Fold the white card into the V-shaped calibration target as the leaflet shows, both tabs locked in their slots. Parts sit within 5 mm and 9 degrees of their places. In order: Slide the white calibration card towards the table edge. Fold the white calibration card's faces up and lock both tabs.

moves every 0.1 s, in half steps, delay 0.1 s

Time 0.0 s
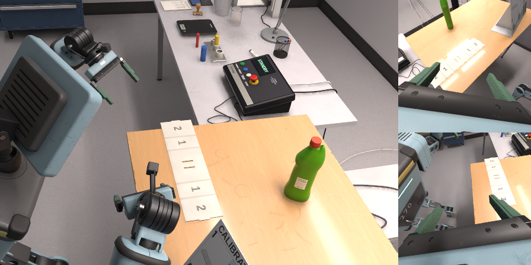C543 R484713418473562574593496537110e467730329 L459716526569564467441525423110e379742565

hold
B499501501
B498505503
B496511507
B493516510
B491521513
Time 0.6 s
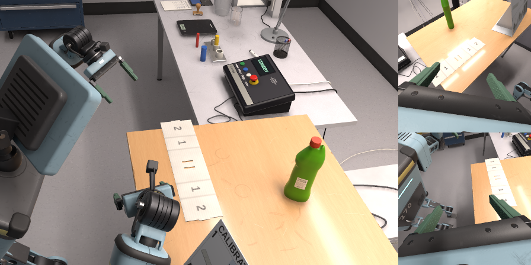C543 R483713420473562574593496537110e467730332 L458716527570564468442525423110e377742568

B489525516
B487528518
B486531520
B485534521
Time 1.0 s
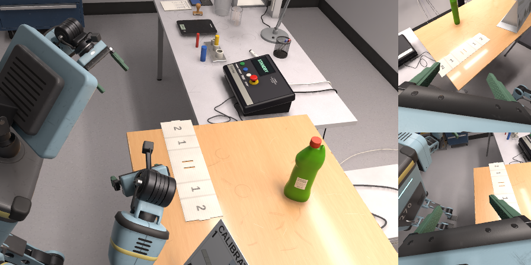C543 R478713437469562572591497542110e466730347 L447716543571564471445525420110e365742578

B485536523
B484536523
B484536523
B484535523
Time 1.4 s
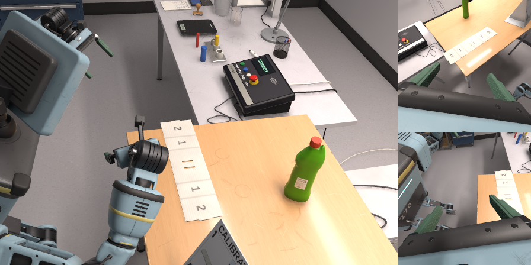C543 R469713460464562570588497548110e464730369 L431716563573564476451525416110e347742592

B485534522
B486532520
B487529518
B489525517
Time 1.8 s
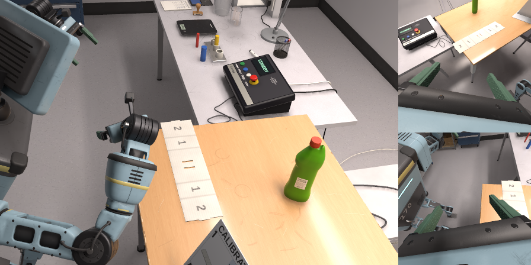C543 R459713481460562567584497554110e460730390 L414716582574564481457525413110e329742605

B491521514
B493516511
B495511507
B497506504
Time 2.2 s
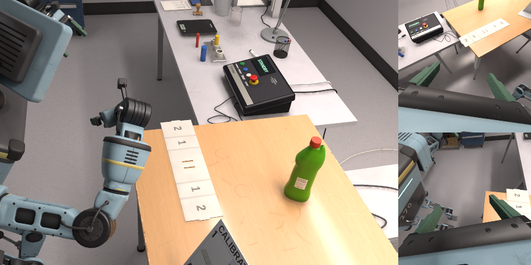C543 R452713494457562565582497557110e457730403 L403716593575564484460525412110e316742613

hold
hold
hold
hold
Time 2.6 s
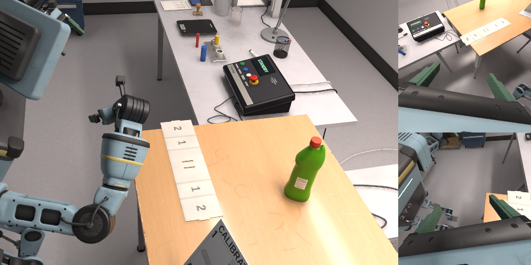C543 R451713496456562565581496558110e456730405 L401716594575564485461525411110e314742614

hold
hold
hold
R507500505502508517460 L513506495482500500460
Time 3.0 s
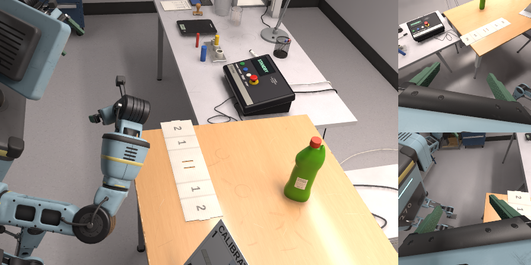C543 R451713496456562565581496558110e456730405 L401716594575564485461525411110e314742614

R515500510504516534460 L528514492462498500460
R524500512508522548460 L538520491445496500460
R533498514508528557460 L546522489434494499460
R539498513507530564460 L549522490429494499460
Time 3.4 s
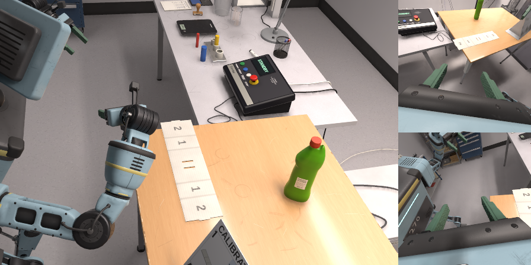C543 R455713498450546573586518547068e455735404 L407719592576557468463496407071e314744613

R542496514507528564460 L550520492430494501460
R548498513509526563460 L552518495428492502460
R550498512509526563468 L553516497429492504465
R553498510510526565500 L552514500429492504500
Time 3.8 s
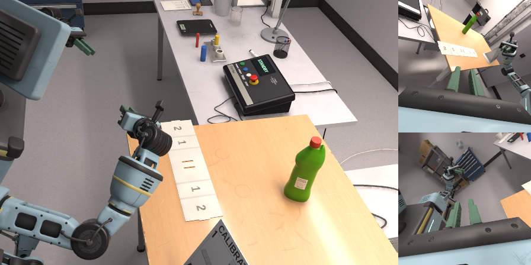C543 R464712501451518586576556532011e453744403 L419724591578534447468448420014e314749611

R558498510510524565500 L553512501429490504500
R559500509510522565500 L556512502429490504500
R560500511510522565500 L556512504430490505500
R562502510512522566500 L557512506430492505500
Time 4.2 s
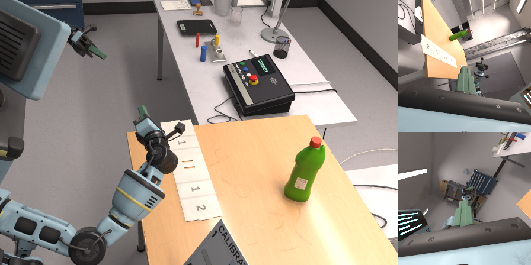C543 R475712503463494593550582526000e450753402 L429726591581510442474417451000e316752611

R564504509512520566500 L558510507429492504500
R566506508514520565500 L559510509429492504500
R566506508515520567500 L561512508429492506500
R566510508517518566500 L561512508429492506500
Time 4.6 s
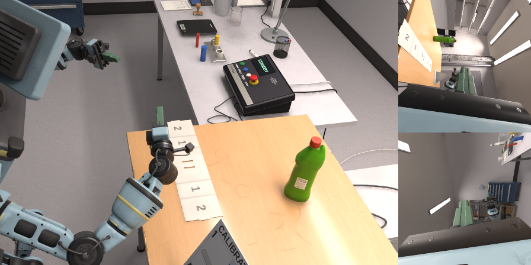C543 R491713505490470595504595531000e447760403 L444729592585480450480402505000e323760610

R564514509520516567500 L563510507430492505500
R563518507520516567500 L563512507431494507500
R564518505520516567500 L565514506431494507500
R561522504521516566500 L566514505431494507500
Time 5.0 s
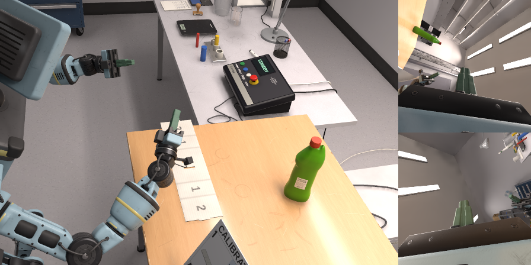C543 R505716507520459589463581545000e445765405 L458732594588463470484417554000e334771605

R559528505523514565500 L568516505430494508500
R556532504523514565500 L567520503430496510500
R555534500524514566500 L568524500432496509500
R552538500526516566500 L569526497433496511500
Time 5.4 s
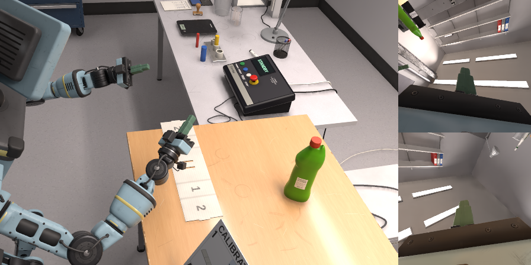C543 R518722508549462579436546562000e444767408 L473737594591460494486454588000e347782596

R549542499525516564500 L571528494432498513500
R546548498527516563500 L570532492432498513500
R545548494528516562500 L570536487433496515500
R541554492528518562500 L572540482434496517500
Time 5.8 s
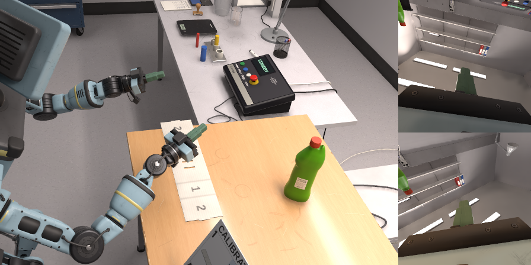C543 R528732507572477565433498574000e444768412 L488744593595471514486501599000e363788584

R538556491528520562500 L570542479432496518500
R535560488528520562500e497502538 L568546475433494520500
R533560485530522561500e497498538 L566548471434494521500e576488426
R533560480529524559500 L563550469437492522500
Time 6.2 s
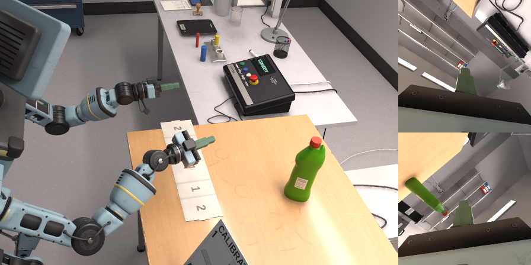C543 R537744505586501551455454577000e442770420 L504753587596495526479547586000e380790567

R529562478529526559500 L560552468438490524500
R524562473531530558500 L555552464436488525500
R521562471530532556500 L547550461437486527500
R517560468529534555500 L539550459440482528500
